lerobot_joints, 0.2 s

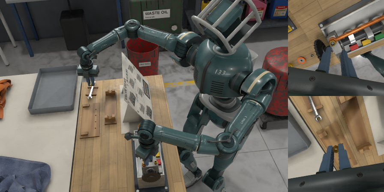R joints 112 71 -122 70 -80 82 134, 459 -554 194, 0 -1 -100, -68 73 0, 12. L joints 80 15 -74 71 -103 99 -19, 542 62 199, 0 -2 -100, -96 -29 1, 22. Torso joints 433. Base. Camera 968 645 1257, -43 -59 -68, -78 63 -5
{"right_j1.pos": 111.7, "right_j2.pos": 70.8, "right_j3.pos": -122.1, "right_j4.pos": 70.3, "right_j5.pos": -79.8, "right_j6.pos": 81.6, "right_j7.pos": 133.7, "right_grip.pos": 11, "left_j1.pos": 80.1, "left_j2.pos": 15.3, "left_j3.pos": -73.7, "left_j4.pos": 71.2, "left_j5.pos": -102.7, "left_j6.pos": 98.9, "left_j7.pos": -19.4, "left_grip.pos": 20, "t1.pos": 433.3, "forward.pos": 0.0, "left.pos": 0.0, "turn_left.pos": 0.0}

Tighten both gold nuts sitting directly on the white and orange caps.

{"right_j1.pos": 116.9, "right_j2.pos": 70.5, "right_j3.pos": -119.1, "right_j4.pos": 70.6, "right_j5.pos": -81.1, "right_j6.pos": 90.0, "right_j7.pos": 126.3, "right_grip.pos": 0, "left_j1.pos": 79.2, "left_j2.pos": 16.9, "left_j3.pos": -73.3, "left_j4.pos": 74.1, "left_j5.pos": -102.8, "left_j6.pos": 99.8, "left_j7.pos": -9.8, "left_grip.pos": 20, "t1.pos": 434.5, "forward.pos": 0.0, "left.pos": 0.0, "turn_left.pos": 0.0}
